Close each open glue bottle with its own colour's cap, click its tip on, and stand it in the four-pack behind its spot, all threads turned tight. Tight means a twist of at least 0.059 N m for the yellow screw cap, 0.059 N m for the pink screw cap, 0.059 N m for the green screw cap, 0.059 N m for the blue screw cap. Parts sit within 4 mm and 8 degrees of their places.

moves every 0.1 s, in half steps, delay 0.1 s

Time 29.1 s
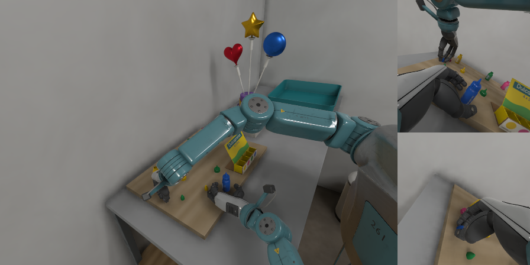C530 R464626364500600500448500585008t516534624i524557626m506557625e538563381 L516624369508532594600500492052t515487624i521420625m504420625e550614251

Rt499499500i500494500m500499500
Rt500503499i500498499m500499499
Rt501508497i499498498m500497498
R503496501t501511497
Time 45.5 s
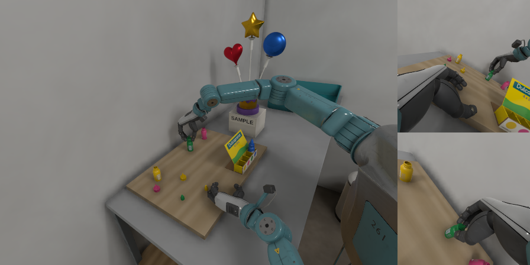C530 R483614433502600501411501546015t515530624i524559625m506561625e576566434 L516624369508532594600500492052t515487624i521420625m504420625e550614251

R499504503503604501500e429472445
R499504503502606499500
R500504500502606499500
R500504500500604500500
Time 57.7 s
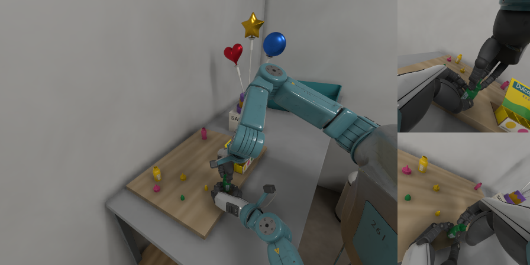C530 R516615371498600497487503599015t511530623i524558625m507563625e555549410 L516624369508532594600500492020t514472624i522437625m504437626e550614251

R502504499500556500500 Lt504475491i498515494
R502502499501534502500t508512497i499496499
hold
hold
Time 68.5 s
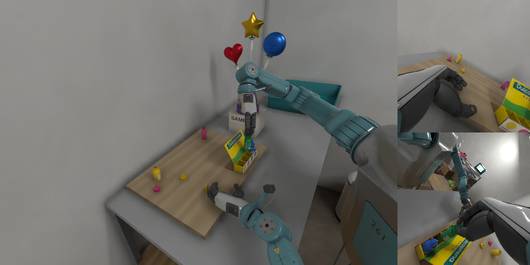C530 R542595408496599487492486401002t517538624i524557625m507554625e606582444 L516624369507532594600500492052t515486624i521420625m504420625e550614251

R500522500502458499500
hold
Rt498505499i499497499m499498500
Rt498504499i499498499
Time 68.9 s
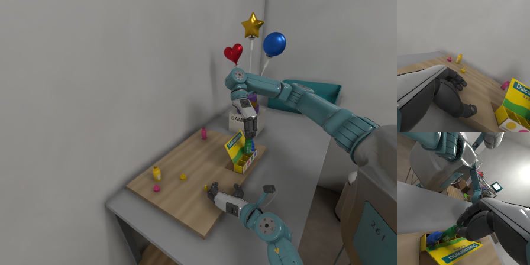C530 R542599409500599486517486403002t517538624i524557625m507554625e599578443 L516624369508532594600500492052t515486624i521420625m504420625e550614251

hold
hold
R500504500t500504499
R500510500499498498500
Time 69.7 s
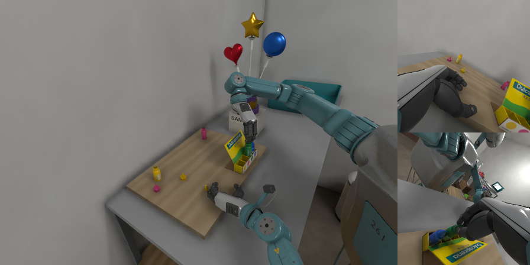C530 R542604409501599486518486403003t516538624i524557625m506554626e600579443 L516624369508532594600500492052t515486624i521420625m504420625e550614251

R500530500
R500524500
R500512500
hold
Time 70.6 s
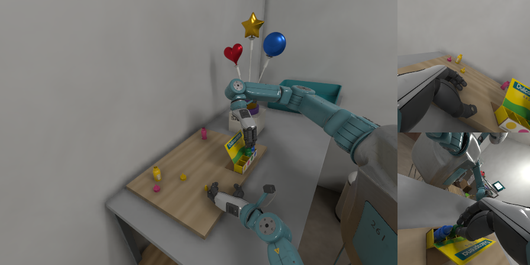C530 R542609409501599486518486403004t516537624i524558625m506555626e601580444 L516624369508532594600500492052t515486624i521420625m504420625e550614251

Rt500498500i500503500m500503500
Rt500497500i500503500m500504500
Rt500492500i500509500m500512500
Rt500491500i500512500m500515499
Ri500509500m501510500
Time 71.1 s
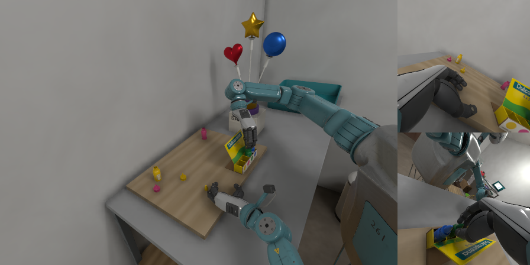C530 R542609409501599486518486403013t516533624i524563625m506560625e601580444 L516624369508532594600500492052t515486624i521420625m504420625e550614251

Ri500501500m501502500
Rt500498500
Rm500498500
R500478500
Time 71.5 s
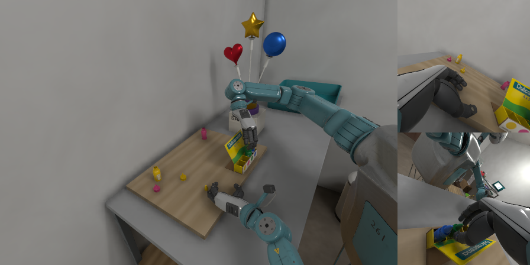C530 R542609409501599486518486403027t516526624i524569625m507569625e601580444 L516624369508532594600500492052t515486624i521420625m504420625e550614251

R500438500
R477420491500508500500
R438432477502520499500
R406462465504532499500e440456483
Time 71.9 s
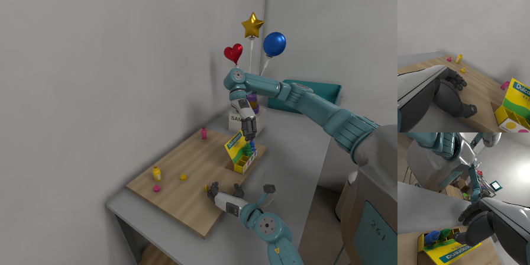C530 R539597407500599486514486402027t516526624i524568625m506568625e598577443 L516624369508532594600500492052t515486624i521420625m504420625e550614251

R389494457504544499500e445460479
R382514454506552501500e448466480
R378520455506556501500
R376520453504556499500
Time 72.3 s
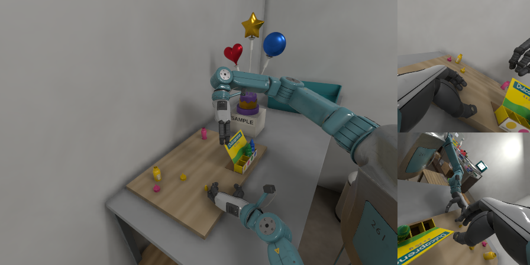C530 R515596398498599490481490402027t516526624i524568625m506568625e586569439 L516624369508532594600500492052t515486624i521420625m504420625e550614251

R376522453504556499500
R376522453504556499500e434468456
R376522453504556499500
R376518453504556499500
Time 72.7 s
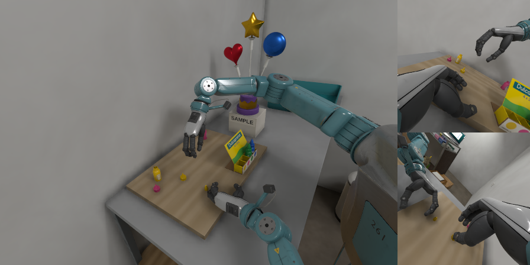C530 R489600388497600495444494417027t516526624i524568625m506568625e571563431 L516624369507532594600500492052t515486624i521420625m504420625e550614251

R375522454503556498500
R379528457503556498500e419486410
R387542458505556497500e424494399
R414558469504552499500e441508420
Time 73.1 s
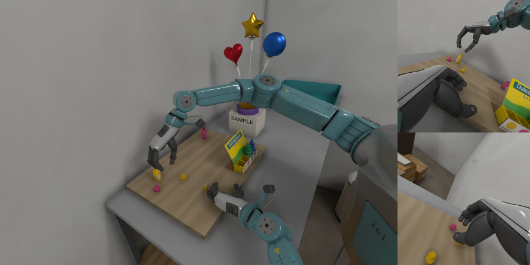C530 R463605378499600498416498446027t516526624i524568625m506568625e554559414 L516624369507532594600500492052t515486624i521420625m504420625e550614251

R454580485502542499500e470520460
R486572500502526499500e487524492
R498538504501512502500
hold
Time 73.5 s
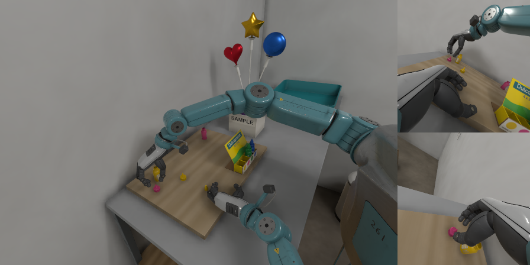C530 R455619375501600500405501469027t516526624i524568625m506568625e546562403 L516624369508532594600500492052t515486624i521420625m504420625e550614251

hold
hold
hold
R502512499t500497500i500502500m500502500
R502524499
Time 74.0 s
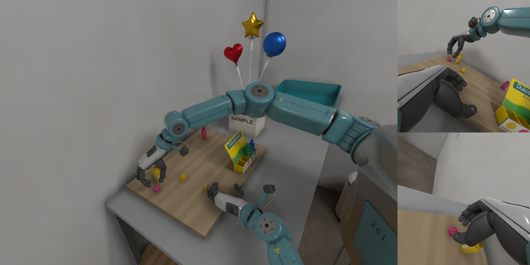C530 R454619375499600500405499470027t515526624i524568625m506568625e546562404 L516624369508532594600500492052t515486624i521420625m504420625e550614251

R500536500m500502500
R500536500
R500524500
hold
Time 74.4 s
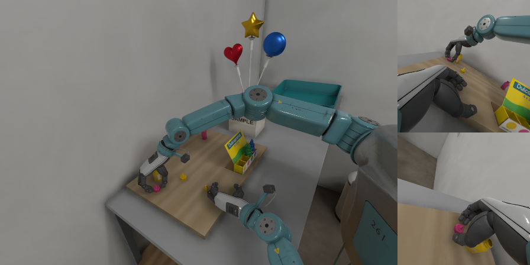C530 R455626375500600500405500470032t515523624i524570625m506570625e545565404 L516624369508532594600500492052t515486624i521420625m504420625e550614251

hold
Rt500503500i500498500m500497500
Rt500505500i500496500m500495500
Rm500495500
Rt500504500i500496500m500495500
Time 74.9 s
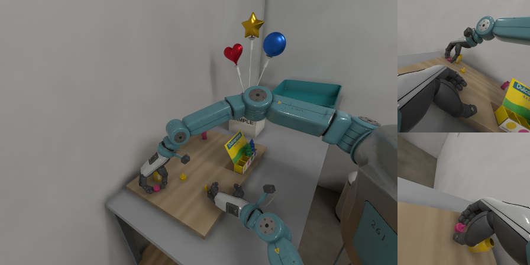C530 R455626375500600500405500470026t515526624i524568625m506567625e545566404 L516624369508532594600500492052t515486624i521420625m504420625e550614251

Rt500504500i500496500m500495500
Rt500504500i500496500m500495500
Rt500501500i500496500m500498500
Rt499499500i500496501m500501500
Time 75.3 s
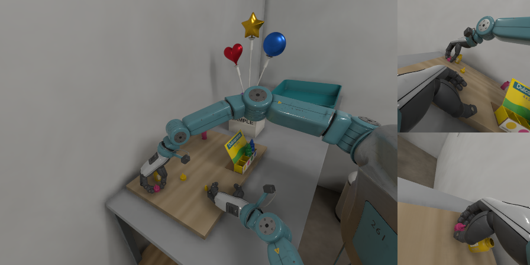C530 R455626375500600500405500470019t516529625i524563625m506562626e545566404 L516624369508532594600500492052t515486624i521420625m504420625e550614251

Ri500496500
Rt500505499i499500499m500497499
Rt501511497i499499498m500494498
Rt501510498i499499499m500495499
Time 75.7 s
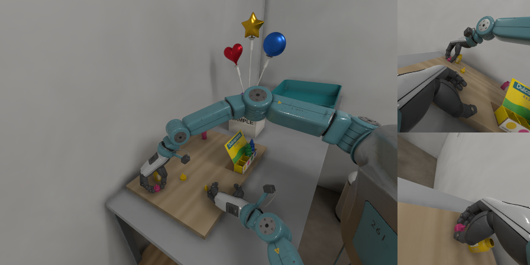C530 R455626375500600500405500470018t515529624i524561625m507562625e545566404 L516624369508532594600500492052t515486624i521420625m504420625e550614251

R500494500t501509498i500497499m500495498
R500462500t501509498
R501424502i499496499
R506400513502498499500m499495498
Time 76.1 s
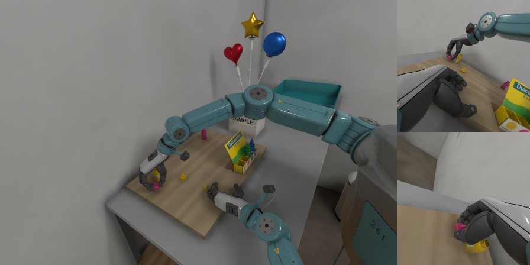C530 R455621375499600500405499470017t516530624i524562625m507562625e546564404 L516624369508532594600500492052t515486624i521420625m504420625e550614251

R517400529e521456513
R535434563499496498500e541470542
R553474592499494498500e554490569
R559500608500494500500t500510497i500496499m500494498
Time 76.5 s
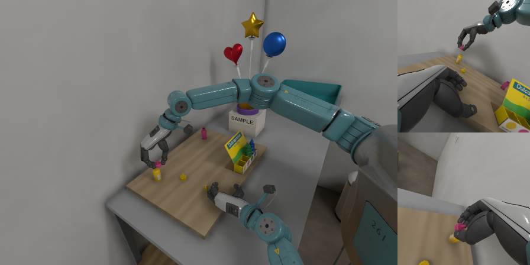C530 R460604385500600500405500468016t516530624i523562625m506562625e551557408 L516624369508532594600500492052t515486624i521420625m504420625e550614251

R561506608500494500500i500495499
R563508607499494498500
R561508608499492498500t500510497
R560506607502492499500e558518546
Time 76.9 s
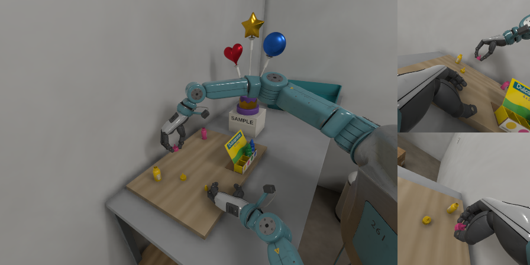C530 R473606408500600500407500463016t516531624i524561625m506562626e564560425 L516624369508532594600500492052t515486624i521420625m504420625e550614251

R560506607502494499500t500511497
R560506607500494500500m500493497
R561508608499494498500
R560508607501494497500t501512497
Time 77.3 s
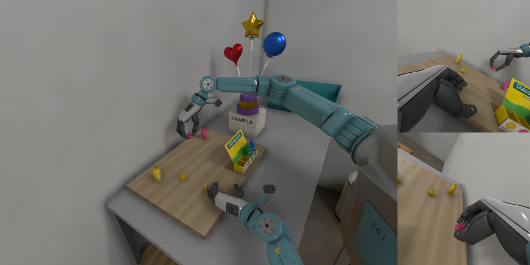C530 R486607431500600500409500458016t515531624i524561625m506562625e576565434 L516624369508532594600500492052t515486624i521420625m504420625e550614251

R559508605502494499500i499495498
R553506592
R543504575500496500500
R525502544
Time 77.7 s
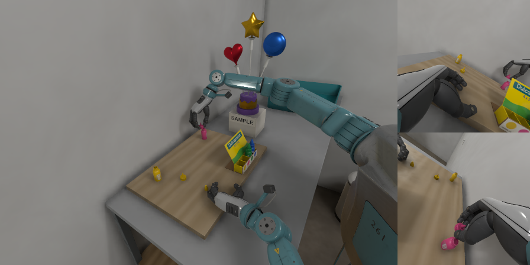C530 R498608452500600500411500455016t516531624i524561625m507561625e582570438 L516624369508532594600500492052t515486624i521420625m504420625e550614251

hold
hold
hold
R499506498504500499500
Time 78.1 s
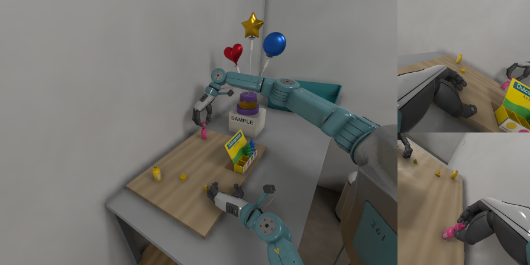C530 R500608456500600500411500454016t516531624i524561625m507561625e582570438 L516624369508532594600500492052t515486624i521420625m504420625e550614251

R499510498506500501500
R500514500504500502500
R500518500
R500520500e505502504
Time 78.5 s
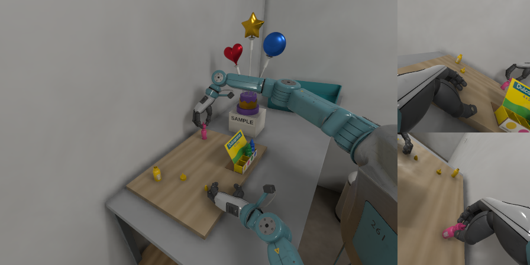C530 R500611456499600503411501454016t516531624i524561625m507561625e583571438 L516624369508532594600500492052t515486624i521420625m504420625e550614251

R500518500e504500502
R500512500e502500503
hold
hold
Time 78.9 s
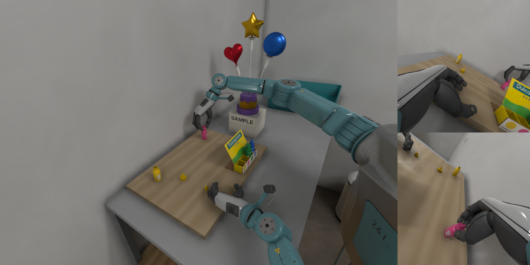C530 R500613456499600503411500454016t516531624i524561625m507561625e584571439 L516624369508532594600500492052t515486624i521420625m504420625e550614251

hold
R500502500500526500500
R500504500500554500500
R501504502500574500500
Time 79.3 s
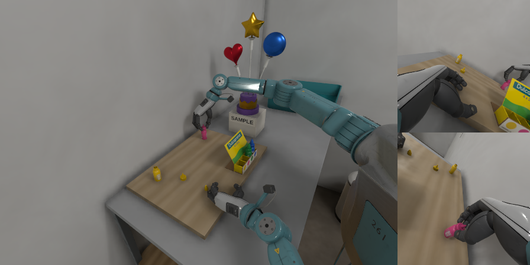C530 R499613455500600503406501466016t516531624i524561625m507561625e586572440 L516624369508532594600500492052t515486624i521420625m504420625e550614251

R501504502500586500500
R500504500500596500500
R498502501500602500500
R498502501501606502500
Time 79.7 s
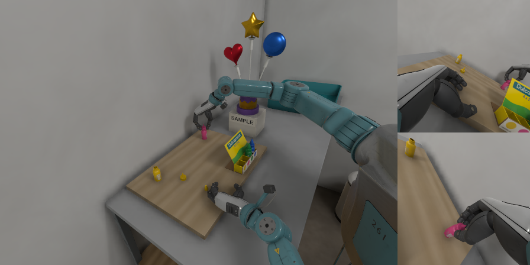C530 R500614455502600503404501528016t516531624i524561625m507561625e593575442 L516624369508532594600500492052t515486624i521420625m504420625e550614251

R498504501501610502500
R498504501501612502500e436464473
R498502501502614499500
R499502503502614499500
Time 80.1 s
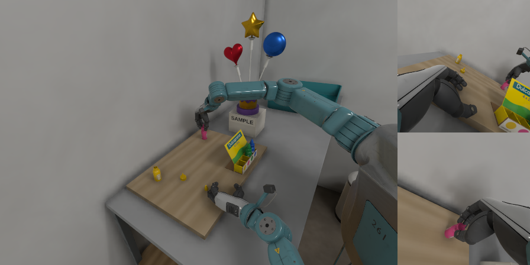C530 R499614456503600501453501588016t516531624i524561625m507561625e585570439 L516624369507532594600500492052t515486624i521420625m504420625e550614251

R500504500503614501500e400472442
R500504500503606501500
R500502500502586499500
R499502498500558500500
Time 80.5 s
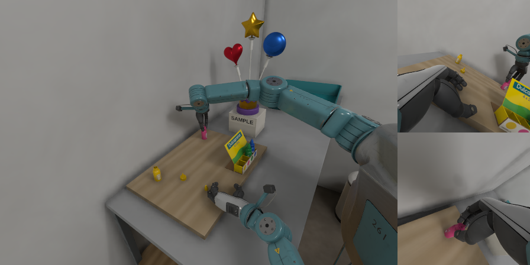C530 R499614456503600499529500596016t516531624i524561625m507561625e566565428 L516624369507532594600500492052t515486624i521420625m504420625e550614251

R501502497500528500500
hold
hold
hold
R500488500
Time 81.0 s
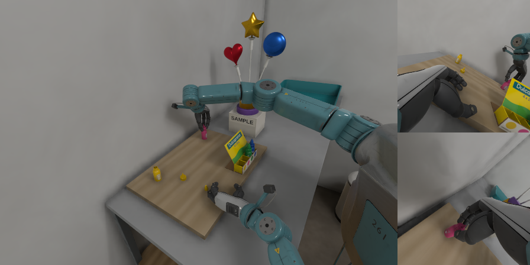C530 R500614456503600498547500588016t516531624i524561625m507561625e559565422 L516624369508532594600500492052t515486624i521420625m504420625e550614251

R499474496500496500500
R503474476500476500500
R509482456500450500500e555482542 Le498500501
R511490444500422500500e576492555
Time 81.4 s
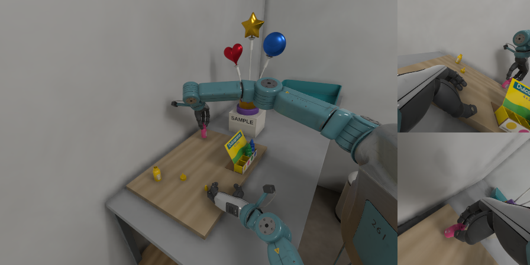C530 R500610453503600499540500592016t516531624i524561625m507561625e561564423 L516624369508532594600500492052t515486624i521420625m504420625e550614251

R512496439499402498500e584506556
R512498436499392498500
R512498436499390498500
R512498436499390498500
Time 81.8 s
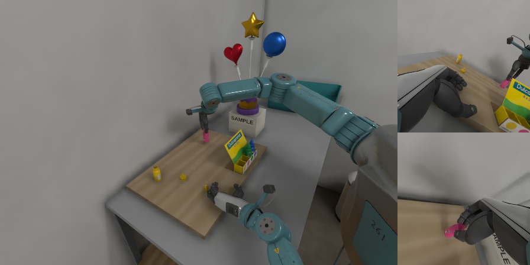C530 R502609441503600501475500597016t516531624i524561625m507561625e578565435 L516624369508532594600500492052t515486624i521420625m504420625e550614251

R512498436497390499500
R512498436497390499500
R512500436497390499500
R511500437499390498500
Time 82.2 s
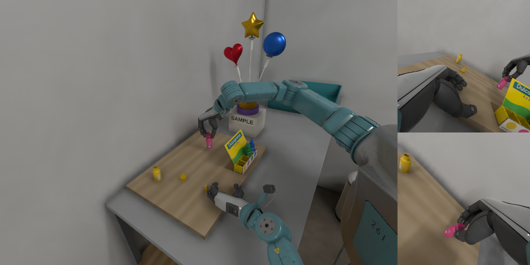C530 R505608427502600503413501548016t516531624i524561625m507561625e592573442 L516624369508532594600500492052t515486624i521420625m504420625e550614251

R512498439499390498500
R512498439497392499500
R511498437497392499500
R509498438497390499500e467472491 Le500502500
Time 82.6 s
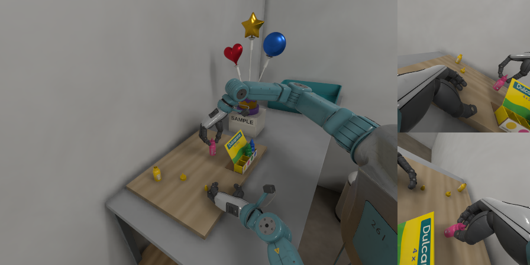C530 R508608414500600504404502471016t516531624i524561625m507561625e596576443 L516624369508532594600500492052t515486624i521420625m504420625e550614251

R509498438497390499500
R509496438499390498500
R511500437499390498500
R511498437499390498500
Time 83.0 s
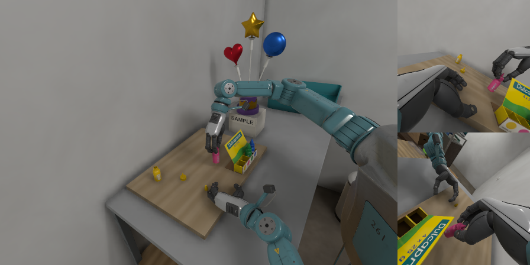C530 R510608401498600503455502411016t516531624i524561625m507561625e587570440 L516624369508532594600500492052t515486624i521420625m504420625e550614251

R511498437499390498500e410470450
R509498436500390500500e412470441
R511500437500390500500e415476435
R511500437499392498500e418482430
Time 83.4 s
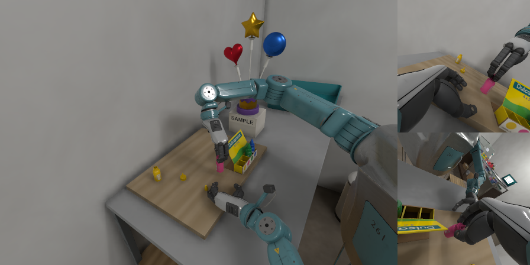C530 R513607387497600500534501406016t516531624i524561625m507561625e569564429 L516624369507532594600500492052t515486624i521420625m504420625e550614251

R510500440499392498500e427488424
R510504443500392500500e435494426
R508510451500394500500e448496431
R505522472500412500500e462500448
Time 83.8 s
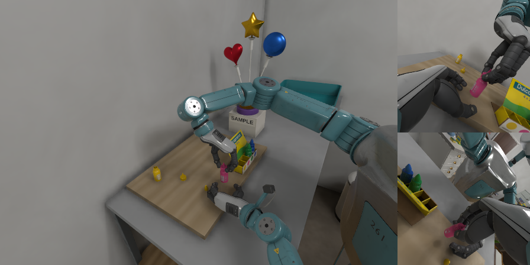C530 R515608375499600498592500460016t516531624i524561625m507561625e553561414 L516624369507532594600500492052t515486624i521420625m504420625e550614251

R500528490500434500500e478500467
R500518500500464500500e493496486
R500504500500488500500
hold
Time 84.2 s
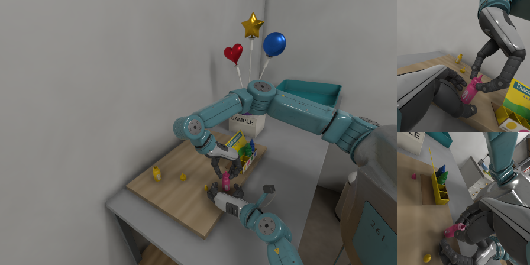C530 R516612371500600498600500509016t516531624i524561625m507561625e548561406 L516624369508532594600500492052t515486624i521420625m504420625e550614251

hold
R501504502498500501500 Lt500496500i500503500m500503500
R501506502497500502500 Lt500494500i500505500m500505500
R501510502 Li500505500m500505500
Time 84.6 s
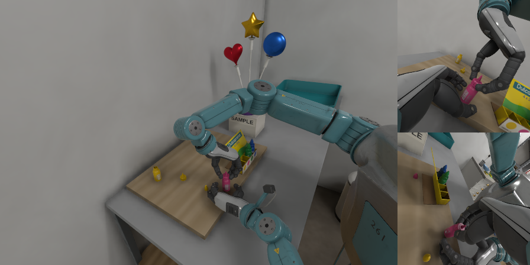C530 R516612371500600497600500510016t516531624i524561625m507561625e548561406 L516624369508532594600500492049t515485624i521421625m504421625e550614251

R501512502500504500500 Lt500496500i500502500m500501500
R500510500500526500500 Lt501489498i500507499m500503499
R500506500500552500500 Lt500499500i500502500m500501500
R500506500500580500500e527506540 Lt500503500i500499500
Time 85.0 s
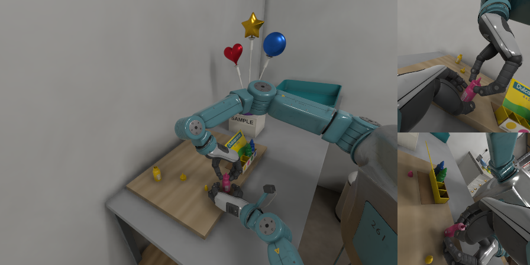C530 R516614371499600496600501497016t516531624i524561625m507561625e548562408 L516624369508532594600500492035t516476623i521428625m504426625e550614251

R500506500500600500500 Lt499505501i500498500
R500506500500610500500e553500563 Li500499500
R498506501498614501500
R498504501498614501500
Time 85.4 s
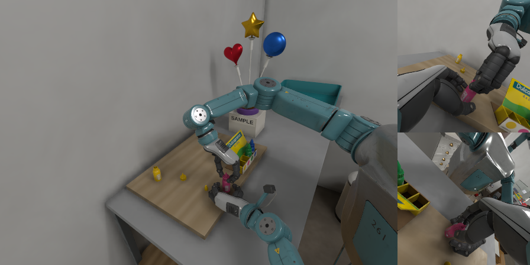C530 R516614371496600499573502432016t516531624i524561625m507561625e556562418 L516624369508532594600500492040t515481624i521426625m504426625e550614251

R499504503498614501500e580510564
R499506503500612500500
R500506500497612499500
R500506500497606499500e568508536
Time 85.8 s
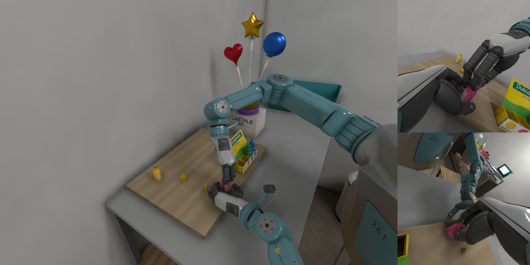C530 R516614371496600503500503400016t516530624i524561625m507561625e572564431 L516624369508532594600500492040t515481624i521426625m504426625e550614251

R500504500498598501500
R502504499500592500500
R502506499498592501500e521518513
R500506500498592501500
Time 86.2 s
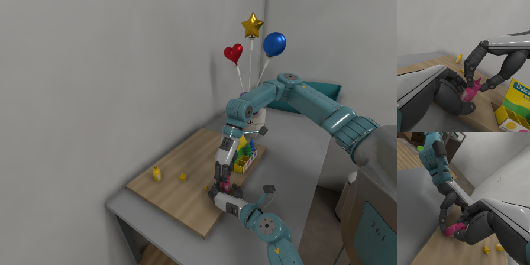C530 R516614371498600505435502424016t516530624i524561625m507561625e583565437 L516624369508532594600500492040t515481624i521426625m504426625e550614251

R501504502500594500500e485502496
R500504500500596500500
R499506498500604500500
R500504500500610500500
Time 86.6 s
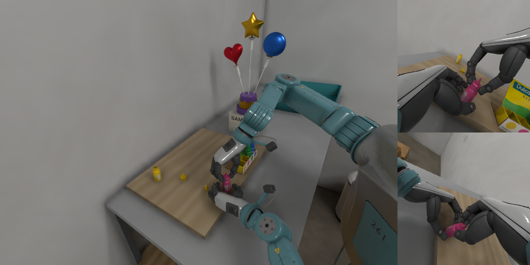C530 R516614371501600505401502484016t516530624i524561625m507561625e580565436 L516624369508532594600500492040t515481624i521426625m504426625e550614251

R498504501501612502500e421444433
R500506500501612502500e422440420
R500504500501614502500
R498504501500614500500e433468415
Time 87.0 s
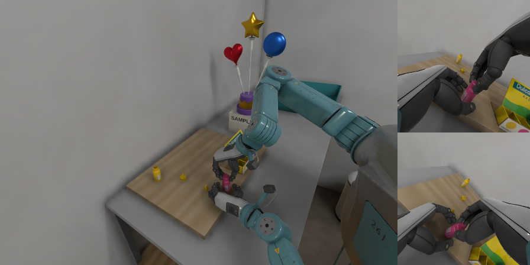C530 R516614371503600502420501560016t516530624i524561625m507561625e565554423 L516624369508532594600500492040t515481624i521426625m504426625e550614251

R500506500502612499500e444474422
R500506500502610499500e454476422
R500504500502596499500e470478438
R500504500502576499500e482480452
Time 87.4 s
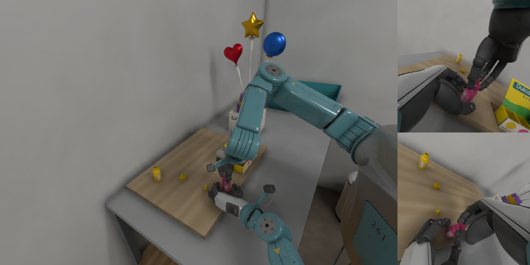C530 R516614371504600499488501599016t516531624i524561625m507561625e554548407 L516624369508532594600500492040t515481624i521426625m504426625e550614251

R502500499500546500500
R502494499
R501494502500486500500
R500494500500460500500
